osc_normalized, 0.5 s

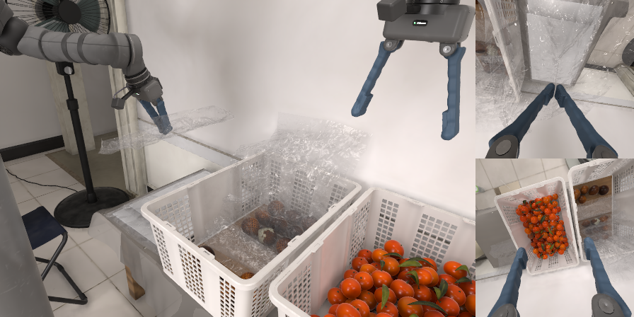R 503 -517 484, 0 0 -100, 11 99 0, 124. L 498 107 312, 41 -1 -91, 1 100 0, 2. Camera -20 -623 624, 69 59 -42, 66 -75 3

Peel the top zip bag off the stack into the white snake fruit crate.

[0.000, 0.000, 0.000, 0.000, 0.000, 0.000, -1.00, -0.162, 0.018, 0.539, 0.000, 0.000, 0.000, 0.92]
